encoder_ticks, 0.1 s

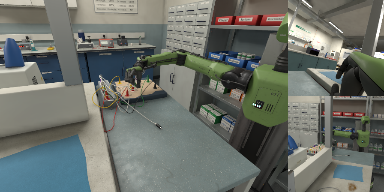R joints -5 100 82 44 114, 537 -430 134, 45 56 -70, 73 22 64, 6, tips 18 32 106, 18 62 108, 6 43 74, -10 40 66. Torso joints 459. Base. Camera 904 107 411, -56 -70 -45, -79 62 1
1994,3189,2983,2548,3344,6,18,32,106,18,62,108,6,43,74,-10,40,66,459,0,0,2048

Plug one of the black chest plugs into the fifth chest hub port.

1981,3206,2977,2539,3350,6,18,32,106,18,62,108,6,44,74,-10,40,66,459,0,0,2047
